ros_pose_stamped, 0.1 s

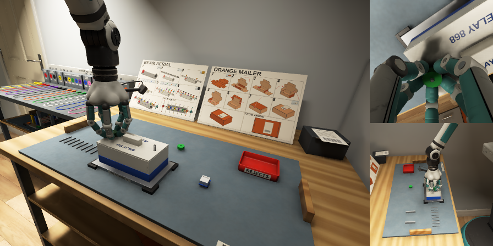R 574 57 105, 0 0 -100, -99 14 0, 22, tips 0 -19 147, 19 -7 147, 11 16 148, -10 15 147, -17 -6 147. Base. Camera 166 -254 338, 90 21 -38, 25 -97 5
pose: {position: {x: 0.5739, y: 0.0575, z: 0.1048}, orientation: {x: 0.655, y: -0.755, z: 0.001, w: 0.002}}
gripper: {position: 0.0222}
thumb: {thumb_x: 0.0000, thumb_y: -0.0192, thumb_z: 0.1471}
index: {index_x: 0.0190, index_y: -0.0074, index_z: 0.1471}
middle: {middle_x: 0.0115, middle_y: 0.0163, middle_z: 0.1476}
ring: {ring_x: -0.0099, ring_y: 0.0152, ring_z: 0.1466}
little: {little_x: -0.0167, little_y: -0.0061, little_z: 0.1469}
base: {forward: 0.0000, left: 0.0000, turn_left: 0.000}

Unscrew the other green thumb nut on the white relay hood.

pose: {position: {x: 0.5737, y: 0.0570, z: 0.1058}, orientation: {x: 0.602, y: -0.798, z: 0.000, w: 0.001}}
thumb: {thumb_x: 0.0000, thumb_y: -0.0197, thumb_z: 0.1460}
index: {index_x: 0.0194, index_y: -0.0073, index_z: 0.1461}
middle: {middle_x: 0.0114, middle_y: 0.0167, middle_z: 0.1466}
ring: {ring_x: -0.0092, ring_y: 0.0146, ring_z: 0.1459}
little: {little_x: -0.0161, little_y: -0.0054, little_z: 0.1462}
